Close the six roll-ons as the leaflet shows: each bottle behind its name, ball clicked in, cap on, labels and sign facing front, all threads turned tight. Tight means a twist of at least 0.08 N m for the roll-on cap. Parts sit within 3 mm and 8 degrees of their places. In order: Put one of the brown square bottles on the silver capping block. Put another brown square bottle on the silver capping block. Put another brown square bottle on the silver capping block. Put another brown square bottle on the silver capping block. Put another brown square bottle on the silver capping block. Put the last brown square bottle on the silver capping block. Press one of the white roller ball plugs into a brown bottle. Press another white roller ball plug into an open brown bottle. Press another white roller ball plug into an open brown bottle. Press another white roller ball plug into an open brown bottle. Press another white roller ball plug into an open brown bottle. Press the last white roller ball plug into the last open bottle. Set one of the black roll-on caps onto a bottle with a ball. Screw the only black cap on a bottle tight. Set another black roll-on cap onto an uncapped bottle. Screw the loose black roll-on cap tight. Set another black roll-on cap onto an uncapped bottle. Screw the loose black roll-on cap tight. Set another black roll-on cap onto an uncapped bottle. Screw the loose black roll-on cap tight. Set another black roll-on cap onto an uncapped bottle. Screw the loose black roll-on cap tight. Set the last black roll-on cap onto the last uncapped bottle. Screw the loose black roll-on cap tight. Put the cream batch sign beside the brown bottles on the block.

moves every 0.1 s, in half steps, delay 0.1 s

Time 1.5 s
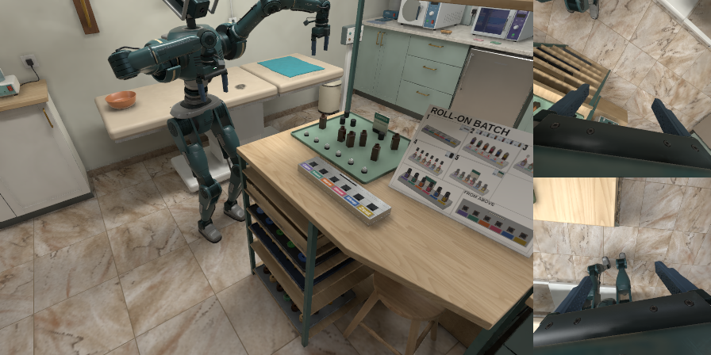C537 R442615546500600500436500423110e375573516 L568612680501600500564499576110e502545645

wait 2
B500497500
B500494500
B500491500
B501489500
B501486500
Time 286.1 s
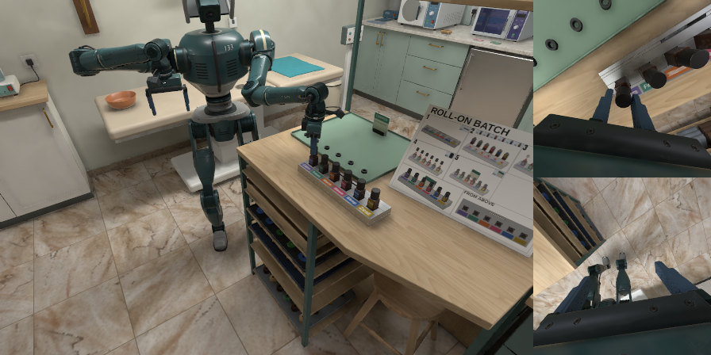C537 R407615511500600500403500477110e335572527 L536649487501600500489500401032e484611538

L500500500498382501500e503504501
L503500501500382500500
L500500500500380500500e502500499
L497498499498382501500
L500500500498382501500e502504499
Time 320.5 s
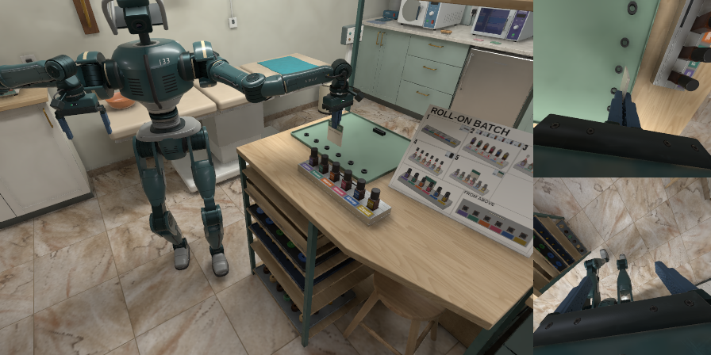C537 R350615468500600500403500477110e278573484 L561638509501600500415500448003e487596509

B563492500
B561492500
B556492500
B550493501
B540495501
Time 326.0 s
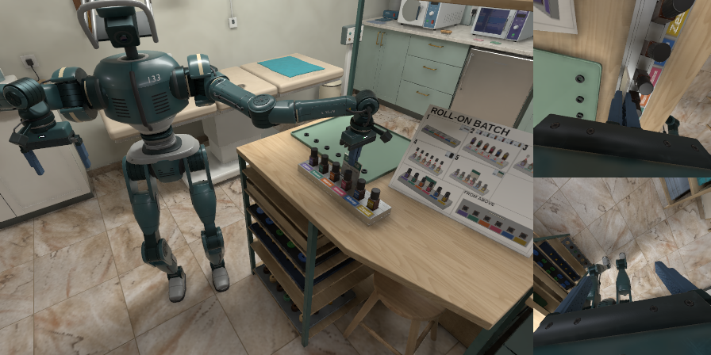C537 R355615421500600500403500476110e283573437 L565645458496600507415500448003e494597466

L500506500
L500508500
L499512503
L502502499
L503502497
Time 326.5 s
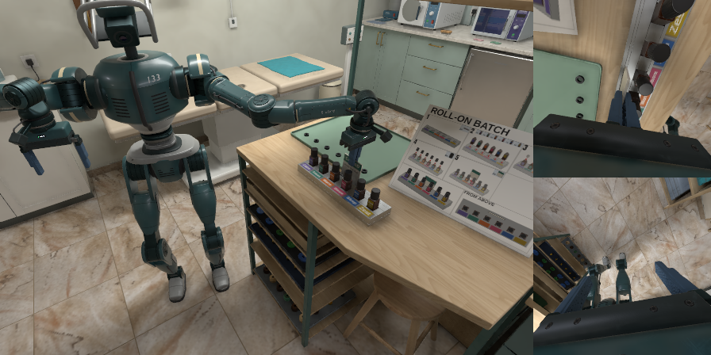C537 R355615421500600500403500476110e283573437 L565645458496600506415500448003e494597466

hold
hold
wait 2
L498496501
L497490503
L497490503
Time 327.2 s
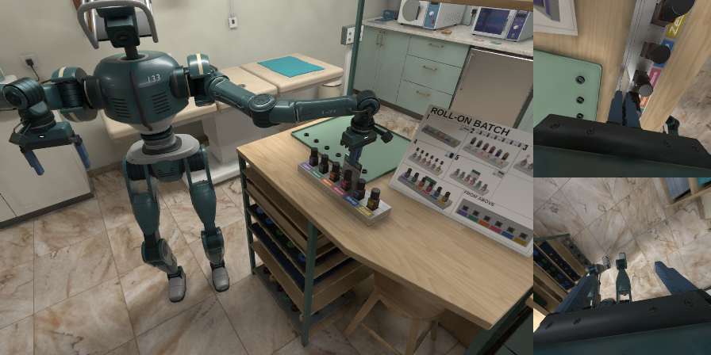C537 R355615421500600500403500476110e283573437 L566644458496600506415500448003e494597466

hold
hold
hold
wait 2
L499500503
hold
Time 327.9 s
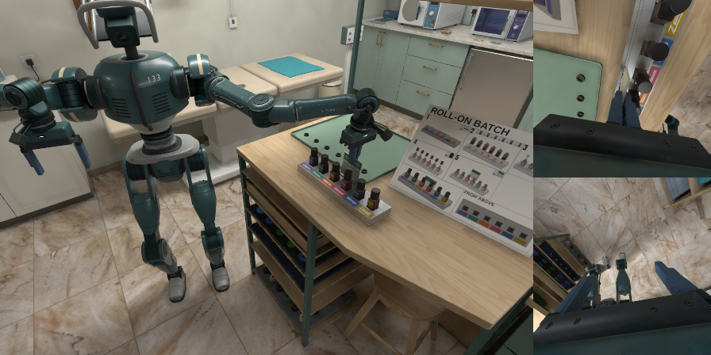C537 R355615421500600500403500476110e283573437 L565643458496600507415500448003e494597466

L501504502
L500506500
L502506499
L502506499
L500506500
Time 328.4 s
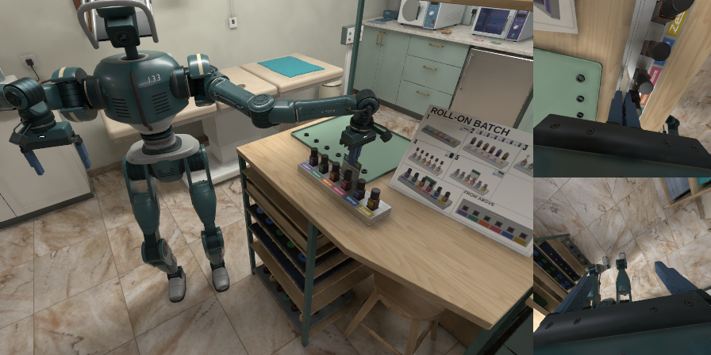C537 R355615421500600500403500476110e283573437 L565644458496600507415500448003e494597466

L500508500
L500510500
L500500500
hold
hold
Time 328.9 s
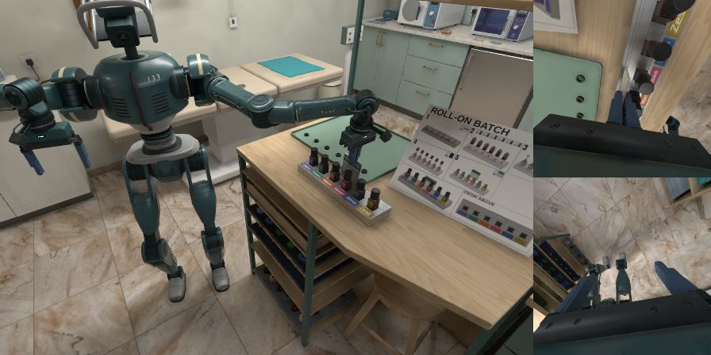C537 R355615421500600500403500476110e283573437 L565645458496600506415500448003e494597466

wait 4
L502500499
L503498497
L501500497
L500504500
L500508500
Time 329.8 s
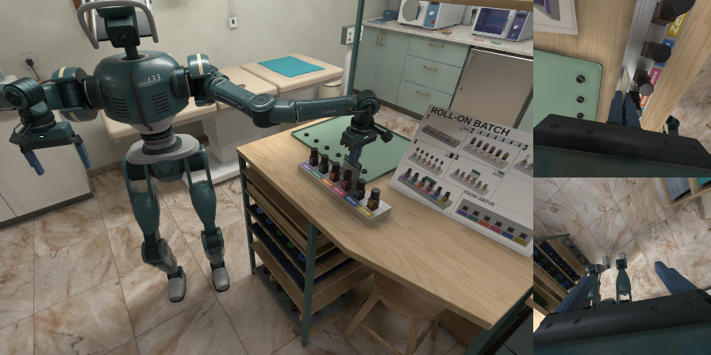C537 R355615421500600500403500476110e283573437 L566644458496600507415500448003e494597466

L500510500
L502502499500500500500
L501502497
L501502497
hold
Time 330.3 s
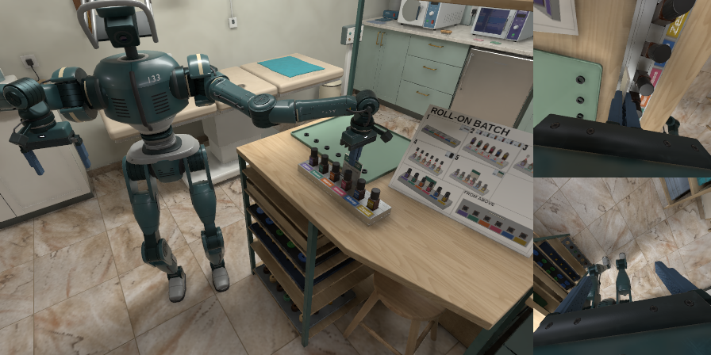C537 R355615421500600500403500476110e283573437 L566645458496600506415500448003e494597466

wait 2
L498496501
L496488501
L496488501503500501500
hold
L500500500500500500500
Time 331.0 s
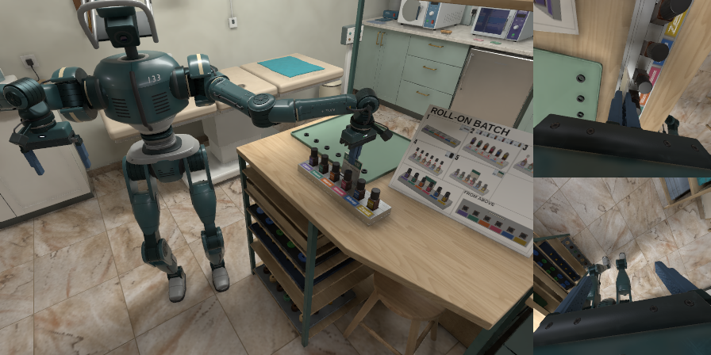C537 R355615421500600500403500476110e283573437 L565643458496600506415500448003e494596466

hold
L500500500
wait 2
L501500502
L501500504
L501502504
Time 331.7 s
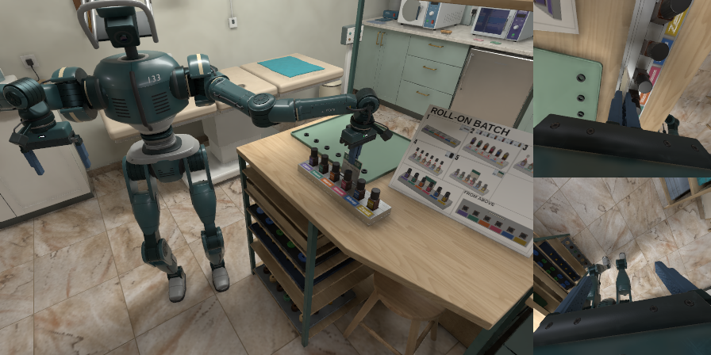C537 R355615421500600500403500476110e283573437 L565643458496600507415500448003e494596466

L501504502
L502506499
L501506497
L501508496
L501508497
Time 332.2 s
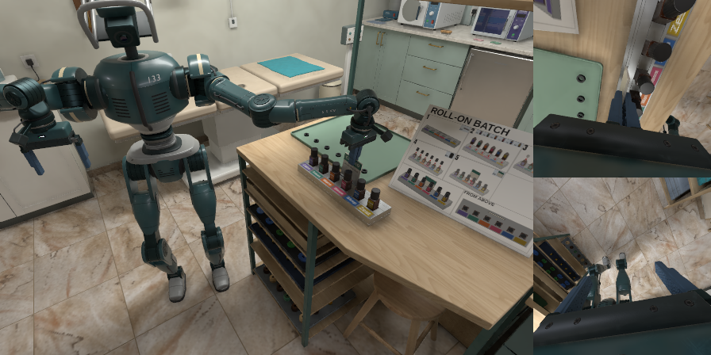C537 R355615421500600500403500476110e283573437 L566644458496600507415500448003e494597466

L500508500
L500500500
hold
hold
hold
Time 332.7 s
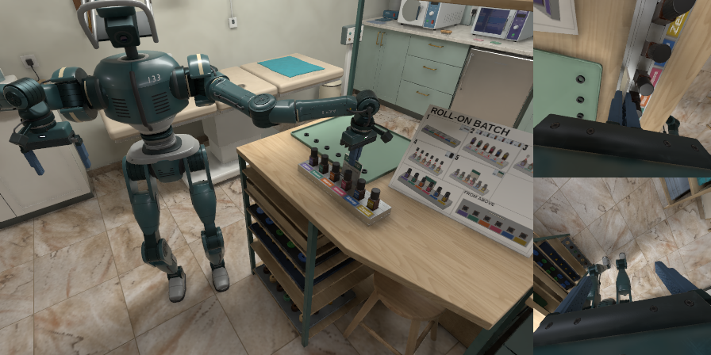C537 R355615421500600500403500476110e283573437 L566645458496600507415500448003e494597466

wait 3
L502498499
L501498497
L501502497
L500506500
L500508500
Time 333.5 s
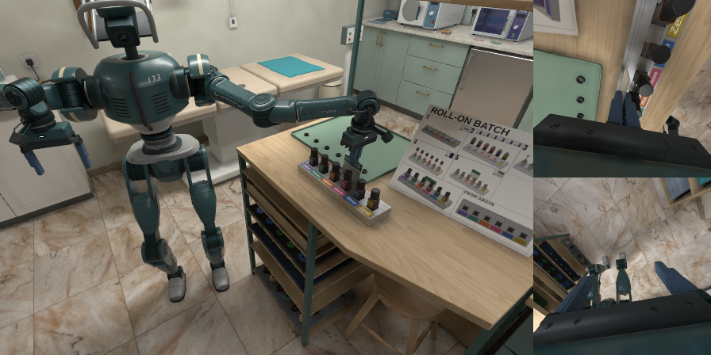C537 R355615421500600500403500476110e283573437 L566645458496600507415500448003e495597466

L501512502
L502502499
hold
L501502497
hold
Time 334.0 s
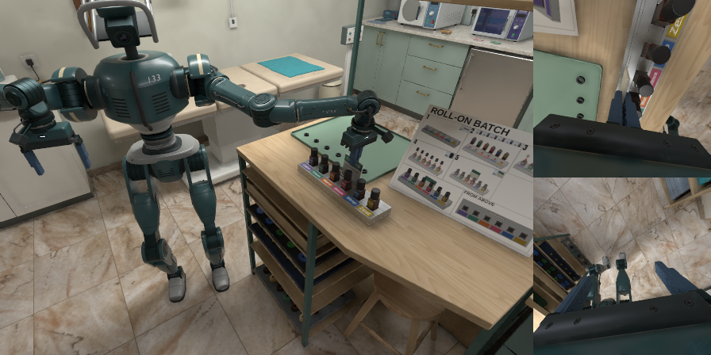C537 R355615421500600500403500476110e283573437 L566645457496600507415500448003e495597466

hold
hold
L499498503
L497492503
L497490503
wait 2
L500500500
